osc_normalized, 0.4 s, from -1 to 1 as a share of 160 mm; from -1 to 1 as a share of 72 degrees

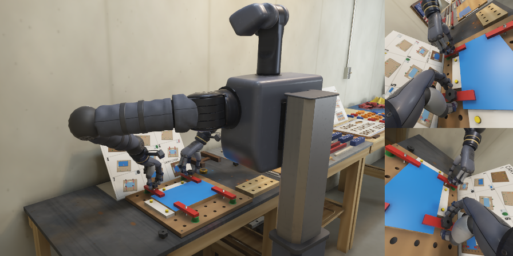R 473 -3 55, 0 -1 -100, 15 99 -1, 36, tips 14 21 124, 24 72 125, 7 72 125, -10 40 66, -22 39 60. L 448 196 56, 0 1 -100, -51 86 1, 37, tips 15 -21 124, 24 -72 125, 6 -73 126, -10 -40 66, -22 -39 59. Base. Camera -647 763 628, 79 -55 -26, -57 -82 0

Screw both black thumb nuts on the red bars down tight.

[-0.002, 0.000, 0.003, 0.000, 0.001, 0.374, 0.25, 0.000, 0.000, 0.000, 0.000, 0.000, 0.000, 0.000, 0.000, 0.000, 0.000, 0.000, 0.000, 0.000, 0.000, 0.000, -0.002, -0.003, 0.000, 0.002, 0.000, 0.364, 0.24, 0.000, 0.000, 0.000, 0.000, 0.000, 0.000, 0.000, 0.000, 0.000, 0.000, 0.000, 0.000, 0.000, 0.000, 0.000, 0.000, 0.000, 0.000]
